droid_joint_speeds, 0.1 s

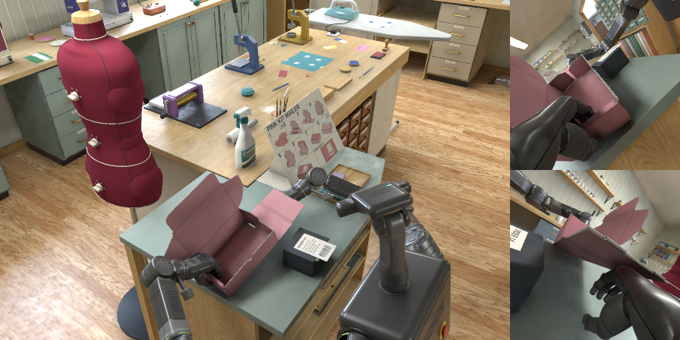R joints 60 55 -33 92 116 -61 -45, 560 -219 874, 14 49 -86, 41 76 50, 34, tips 15 22 124, 21 72 126, 4 71 125, -13 72 122, -27 75 109. L joints 90 34 -67 68 127 -80 -70, 569 97 869, -6 -33 -94, 18 92 -33, 8, tips 14 -36 124, 24 -60 125, 5 -59 124, -13 -57 121, -27 -59 108. Torso joints 153. Base. Camera -92 731 1920, 50 -65 -58, -80 -60 -2

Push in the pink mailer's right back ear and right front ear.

[0.00, 0.00, 0.00, 0.01, 0.00, 0.00, 0.00, 0.65, 0.000, 0.000, 0.000, 0.000, 0.000, 0.000, 0.000, 0.000, 0.000, 0.000, 0.000, 0.000, 0.000, 0.000, 0.000, 0.00, 0.00, 0.00, 0.01, 0.00, 0.00, 0.00, 0.82, 0.000, 0.054, 0.000, 0.005, -0.047, 0.000, 0.000, -0.051, 0.001, 0.000, -0.042, 0.001, 0.000, -0.057, 0.000, 0.000, 0.000, 0.000, 0.00]
